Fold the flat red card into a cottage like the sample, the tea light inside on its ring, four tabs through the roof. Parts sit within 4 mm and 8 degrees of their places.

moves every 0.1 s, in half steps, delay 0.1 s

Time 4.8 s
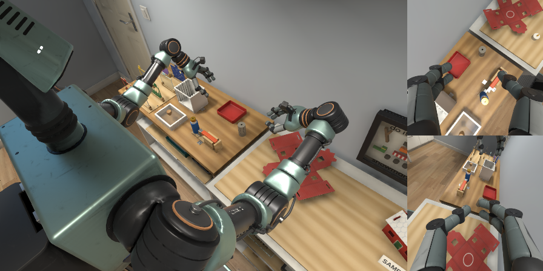C548 R533670405443553563555468577014t500484646i512515647m488515647e508649318 L478674473551586491474506404083t500550645i512450647m488450647e395645420

B483456425
B485459432
B487463439
B489469447
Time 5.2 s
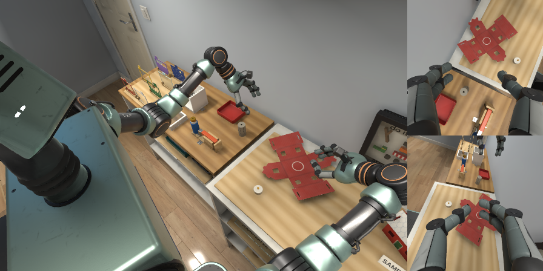C548 R559669358458553574571468563014t500484646i512515647m488515647e515649279 L520674437548586481454506411083t500550645i512450647m488450647e427645404

B492475458
B494482469
B497489482
hold
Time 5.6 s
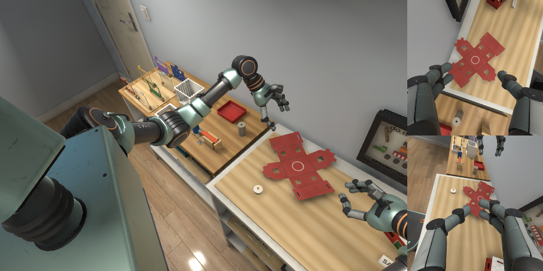C548 R568669332467553578578468555014t500484646i512515647m488515647e515649255 L538673414545586476444506417083t500550645i512450647m488450647e445645390

hold
hold
hold
hold
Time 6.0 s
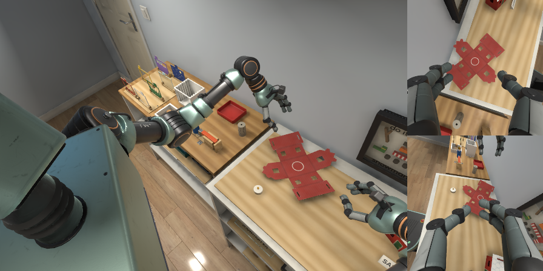C548 R568669333467553578578468554014t500484646i512515647m488515647e515648253 L539674415545586475444506418083t500550645i512450647m488450647e446645389

hold
hold
L499498499
hold
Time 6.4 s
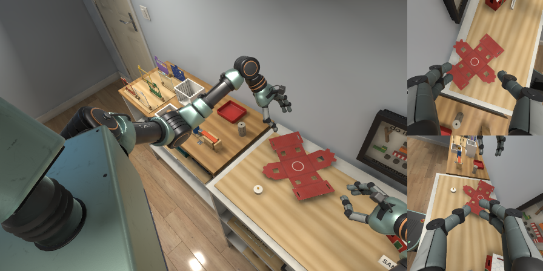C548 R568669332467553578578468554014t500484646i512515647m488515647e515649253 L539674414545586475444506418083t500550645i512450647m488450647e446645389

hold
L497498497
R498504496e504504501 L498504496e504506498
R498516496e504514501 L498514496e506516500
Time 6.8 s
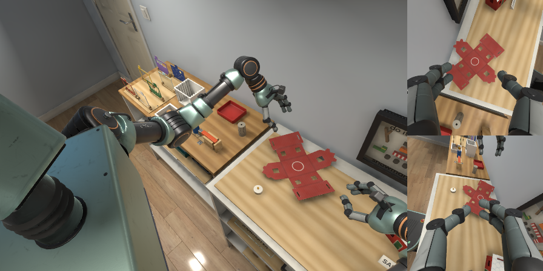C548 R568669332467553578578468554014t500484646i512515647m488515647e515649253 L539674415545586475444506418083t500550645i512450647m488450647e446645389

R497526497e504526501 L498524496e506526500
R499534499e504534501 L499534499e506536500
R499542499e504540501 L499544499e504542498
R499552499e503542500 L499552499e503546497
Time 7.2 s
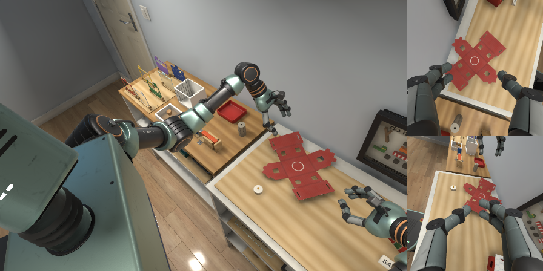C548 R568676332467553578578468554014t500484646i512515647m488515647e515654253 L539681415545586475444506418083t500550645i512450647m488450647e446651389

R497550497e503540500 L497548497e503544497
R498544496e503540500 L497542497e504542498
R498540496e504540501 L500538497e506542500
R497540497e504540501 L500538497e507542498
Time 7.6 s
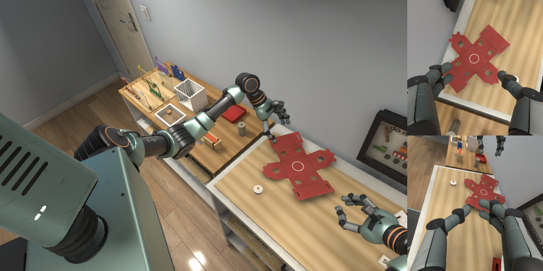C548 R568687332467553578578468554014t500484646i512515647m488515647e515664253 L538692415545586475444506418083t500550645i512450647m488450647e446661389

R497540497e504540501 L499540499e504542498
R499542499e504540501 L497542497e504542498
R499542499e504538501 L497542497e504542498
R497538497e504538501 L500538497e506540500
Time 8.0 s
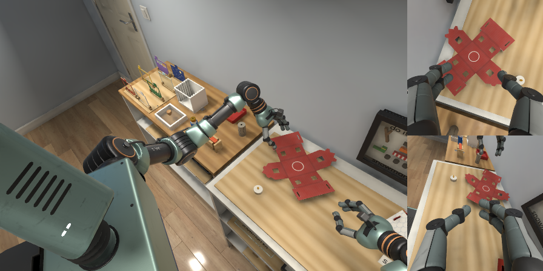C548 R568697332467553578578468554014t500484646i512515647m488515647e515673253 L538701415545586475444506418083t500550645i512450647m488450647e446670389

R497538497e503538500 L500538497e506540500
R498538496e504538501 L497536497e506540500
R500538497e504538501 L497536497e504540498
R499540499e504540501 L499540499e504542498
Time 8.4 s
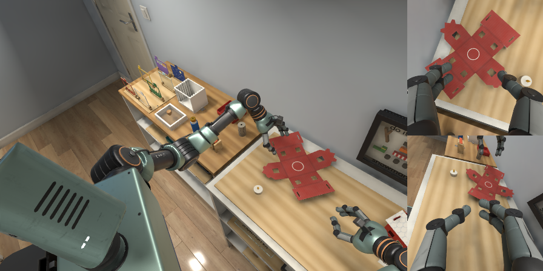C548 R568705332467553578578468554014t500484646i512515647m488515647e515682253 L539710415545586475444506418083t500550645i512450647m488450647e446679389

R499538499e503540503 L499540499e506540500
R497540497e504540501 L499540499e504542498
R497540497e503540500 L500538497e504540498
R499540499e504538501 L500538497e504540498
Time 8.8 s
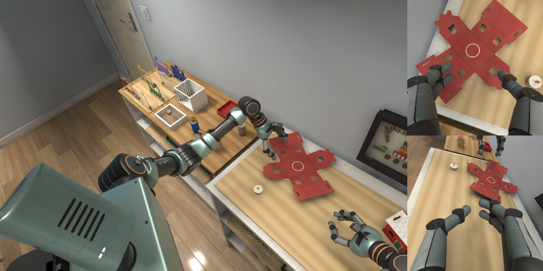C548 R568715332467553578578468554014t500484646i512515647m488515647e515691253 L539719415545586475444506418083t500550645i512450647m488450647e446688389

R500538497e504538501 L497538497e504540498
R500532497e504538501 L497532497e504538501
R497524497e504536501 L499524499e506536503
R499512499e504522501 L499512499e507522501
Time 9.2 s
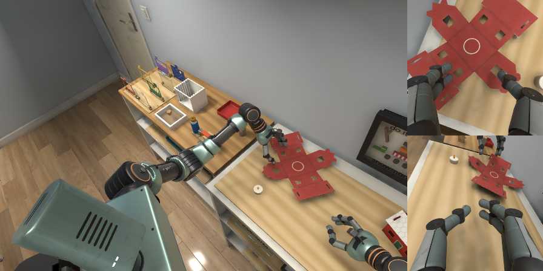C548 R568723332467553578578468554014t500484646i512515647m488515647e515700253 L539727415545586475444506418083t500550645i512450647m488450647e446697389

R499504499
hold
hold
hold
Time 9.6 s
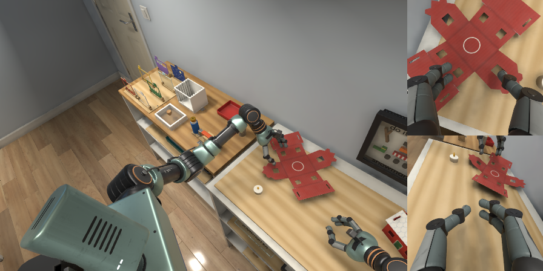C548 R568724332467553578578468554014t500484646i512515647m488515647e515703253 L538728415545586475444506418083t500550645i512450647m488450647e446700390

hold
L505512491
L512524484500502500500
L512532481
L509530487
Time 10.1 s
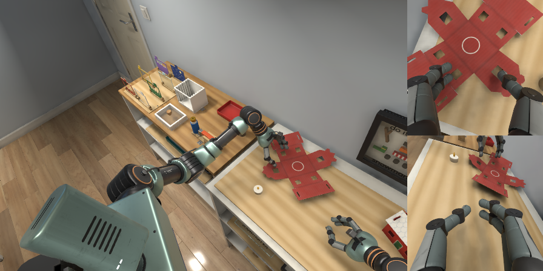C548 R568724332467553578578468554014t500484646i512515647m488515647e515703253 L540731413545586475443506418083t500550645i512450647m488450647e447701388

L504530493
L500524497
L497514497
L498504496
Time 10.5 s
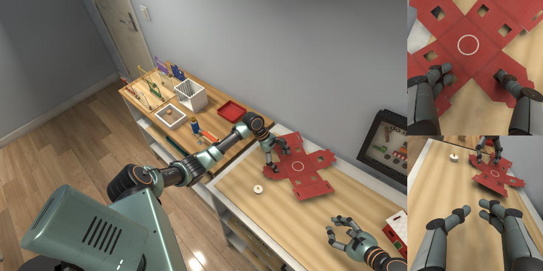C548 R568724332467553578578468554014t500484646i512515647m488515647e515703253 L541737412545586475443506418083t500550645i512450647m488450647e448702386

L504498487501502499500
L506498473500502497500
L512498451498500496500
L516498433497500494500
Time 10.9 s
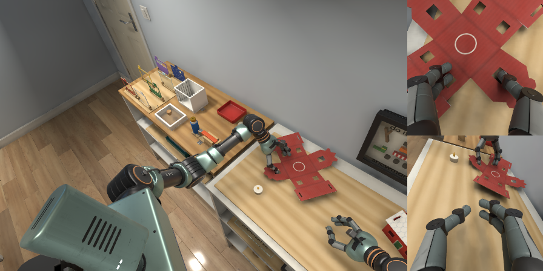C548 R568724332467553578578468554014t500484646i512515647m488515647e515703253 L542738409545585474442506419083t500550645i512450647m488450647e448704384

L515498424495500493500
L512498422495498493500
L508498423495496493500
L505498423495496493500
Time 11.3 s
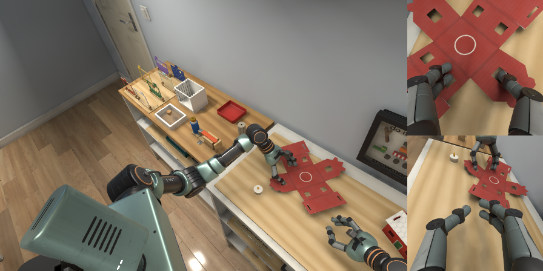C548 R568724332467553578578468554014t500484646i512515647m488515647e515703253 L545738394549583473443507418083t500550645i512450647m488450647e447709376

L501498419495496493500
L499498418495494493500
L495498420495492493500
L492500420498490493500
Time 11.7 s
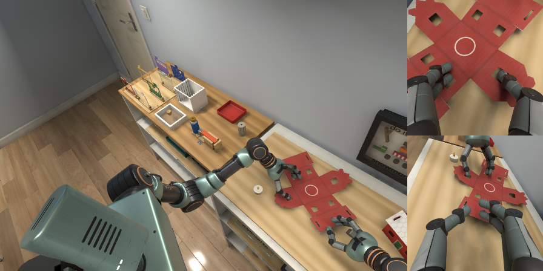C548 R568724332467553578578468554014t500484646i512515647m488515647e515703253 L546738378555579472447507416083t500550645i512450647m488450647e444716364

L489500414498490493500
L488498418497490494500
L487498437497492494500
L491498459498494496500
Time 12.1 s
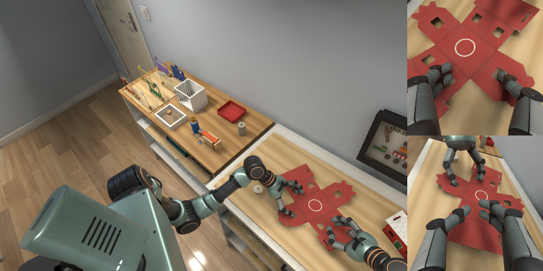C548 R568724332467553578578468554014t500484646i512515647m488515647e515703253 L544738360560576475454508412083t500550645i512450647m488450647e440721345

L495494482
L498486493
L499470499
L496456499500502497500t500504500i500496500m500496500
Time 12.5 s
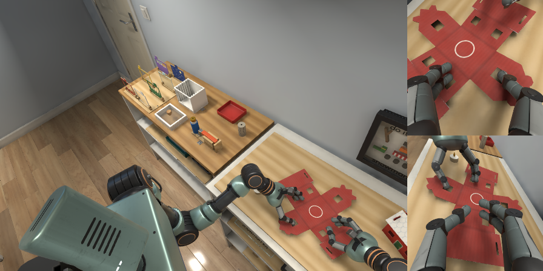C548 R568724332467553578578468554014t500484646i512515647m488515647e515703253 L543737355562575476456508410083t500550645i512450647m488450647e439722338

R496498502 L486446495501520484500t500509500i500492500m500492500
R495498506 L476442491503540470500
R495500512 L468452490505550462500
R495500512500498500500 L467464489505554459500
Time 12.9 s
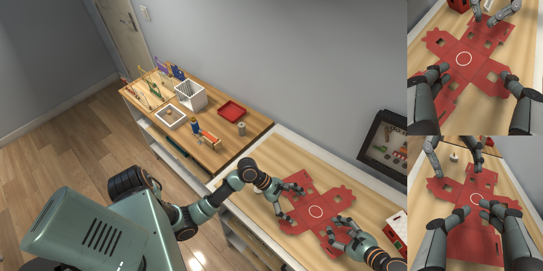C548 R568724332467553578578468554014t500484646i512515647m488515647e515703254 L541726354566568468445515418096t500557646i512444647m488444647e437722345

R495502512 L468472487504556457500
R496502510 L470476489504556457500
R496502510 L470480489504556457500
R495500509 L471484487504554457500
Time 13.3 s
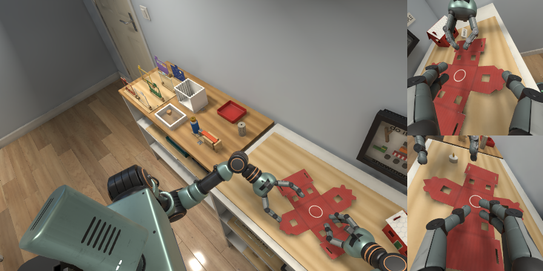C548 R567725335466553578577468555014t500484646i512515647m488515647e515702256 L535719351566549443425538446099t500559645i512443647m488443647e426720361

R495500509 L472484486504556457500
R495500509 L472488486505554459500
R496502510500498500500 L475496485505550462500
R496500507 L478504488504542469500
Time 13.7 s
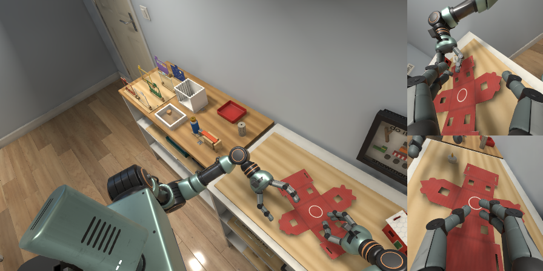C548 R567725337466553578577468555014t500484646i512515647m488515647e515702257 L528716348551533420425563478099t500559645i512443647m488443647e426718368

R497498503 L487504491501524482500
L494502495501508493500
L497498497
hold
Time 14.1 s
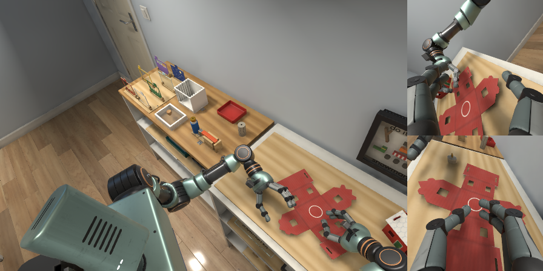C548 R566726339466553577577469556014t500484646i512515647m488515647e515701258 L525717346539527412433574493099t500559645i512443647m488443647e430718368

hold
R499500499
L500500500
R499500499
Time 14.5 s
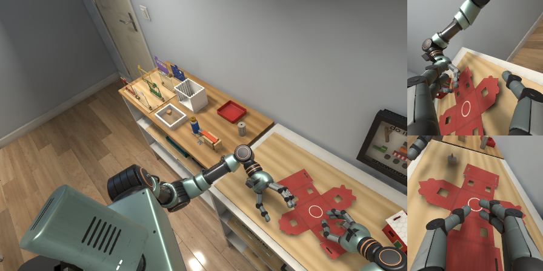C548 R566726339466553577577468556014t500484646i512515647m488515647e515701258 L525717346539527412433574493099t500559645i512443647m488443647e430717368

hold
L500498497
hold
hold
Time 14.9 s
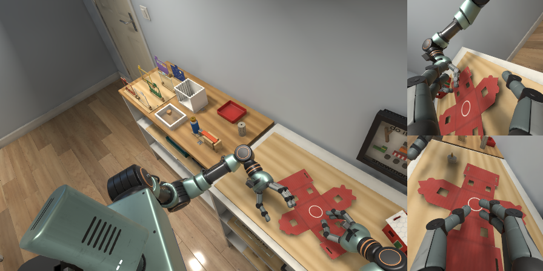C548 R566726339466553577577469556014t500484646i512515647m488515647e515701258 L526717346539528412433574493099t500559645i512443647m488443647e431717368

R492516512 L501514490
R487538523 L505530483
R485550522 L508536483
R489550515 L511536485
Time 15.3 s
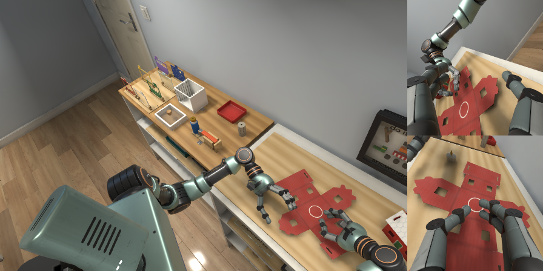C548 R565730341466553577577469556014t500484646i512515647m488515647e514701259 L526720345539527412433574493099t500559645i512443647m488443647e431718366

R493534507500502500500 L512530487500502500500
R497518500 L517526491
R499508499 L530516497
R500506497 L541504505
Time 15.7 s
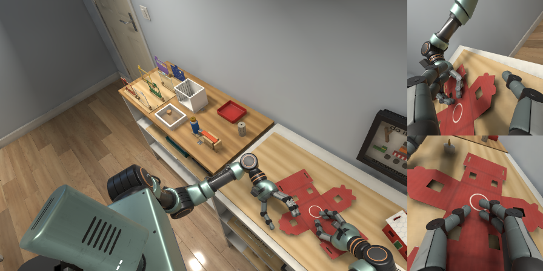C548 R564738344466553578577469555014t500484646i512515647m488515647e514701260 L529728342538527412433574494099t500559645i512443647m488443647e434719361

L544480508501500499500
L542456511503500497500
L542444514504500496500
L543444515504502493500
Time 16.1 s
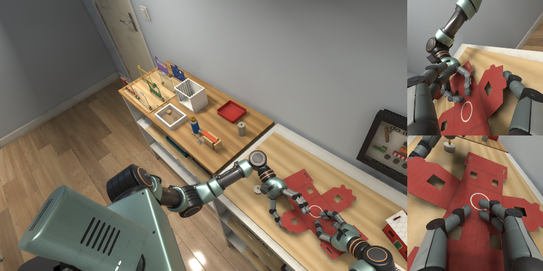C548 R564738344466553578577469555013t500484645i512515647m488515647e514701260 L538724344538527412434575494100t500559645i512443647m488443647e444716362

L548450519504502490500
L553460522504502493500
L555472523503502494500
L558484526503502494500
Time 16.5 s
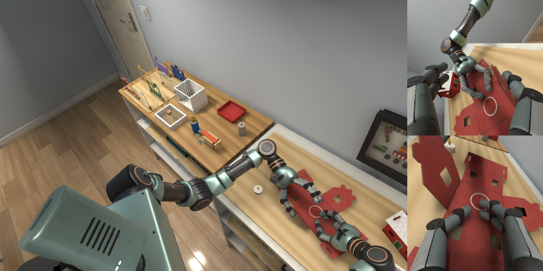C548 R564738344466553578577469555013t500484645i512515647m488515647e514701260 L549714348538528412438578497100t500559645i512443647m488443647e455711366

L554498527
L546508526500498500500
L532512524497496506500
L522514526495494514500
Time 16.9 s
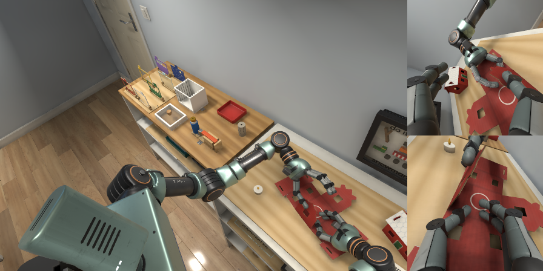C548 R564738344466553578577469555013t500484645i512515647m488515647e514701260 L560713354538527411439579498100t500559645i512443647m488443647e467701369

Rt500499501 L509516541490490526500
L497516551485486537500t500497500i500502500m500502500
L491508554478476545500t500494500
R499504499 L494498551472468551500t500490501i500505501m500505501
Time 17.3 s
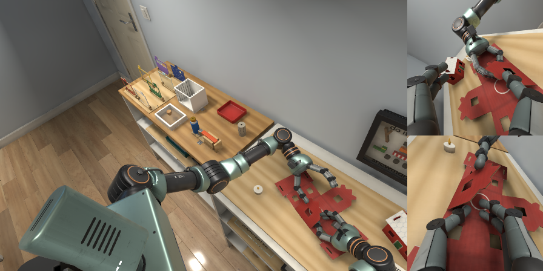C548 R564738344466553578577469555013t500484646i512515647m488515647e514701260 L563717362539527412426567488099t500559645i512443647m488443647e471695374

L499494548468462552500t500485501i500510501m500510501
Rt500498500 L507492542467460551500t500485501i500511501m500511501
L513498536464460551500t500504499i500500499m500500499
L518500533463460550500t500505499i500500499m500500499
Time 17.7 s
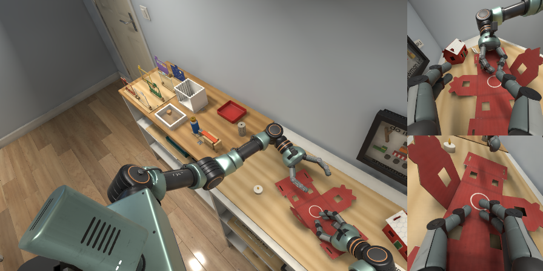C548 R564738344466553578577469555013t500484646i512515647m488515647e514701260 L563716373551525418415530456076t500545646i512451648m488451648e466697378

L524500527464462548500t500509499i500496499m500496499
L529502524461460548500i500499499m500499499
L535506518461460546500t500502500i500498500
L539510514461460546500i500499500
